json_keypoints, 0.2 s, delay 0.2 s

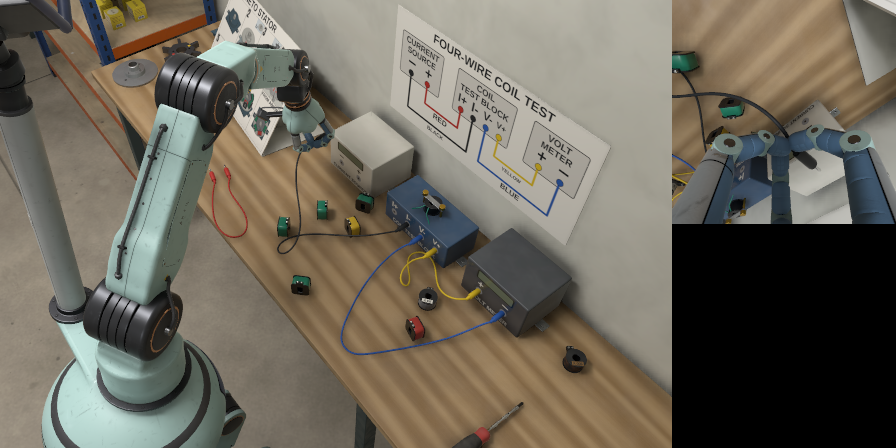R 520 270 155, 21 0 -98, 93 31 20, 1, tips 0 -1 133, 11 7 134, -11 2 134. Base. Camera -86 -629 1173, 38 51 -77, 80 -60 0
{"arm": {"points": [493.9, 269.6, 272.5, 510.1, 266.4, 153.2, 529.2, 272.7, 157.4], "thumb": [0.0, -0.7, 133.3], "index": [10.8, 7.4, 133.9], "middle": [-10.9, 1.9, 133.6]}, "base": [0.0, 0.0, 0.000]}

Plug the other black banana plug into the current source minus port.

{"arm": {"points": [498.9, 270.3, 182.6, 515.6, 267.8, 63.4, 534.2, 273.9, 67.5], "thumb": [0.0, 3.2, 130.3], "index": [4.0, 1.8, 129.4], "middle": [-3.1, 2.0, 129.8]}, "base": [0.2, 0.0, 0.000]}
